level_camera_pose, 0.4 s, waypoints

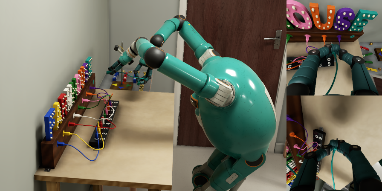R 0 754 2011, -38 92 -13, 89 40 21, 0, tips 0 -7 144, 12 -3 142, -12 13 147. L -151 676 1949, -69 69 24, 21 -13 97, 0, tips 0 9 145, 12 5 141, -12 -11 147. Base. Camera 1744, 1 39 92, 100 -3 0
R500688753462592487589540521000t500500500i500500500m500500500 L462669737431569524521487597000t500500500i500500500m500500500 B500500500

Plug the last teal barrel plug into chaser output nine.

R502689757462587467591542505000t500523488i500488492m500469481 L455675756431564534527479594000t500477488i500509494m500536476
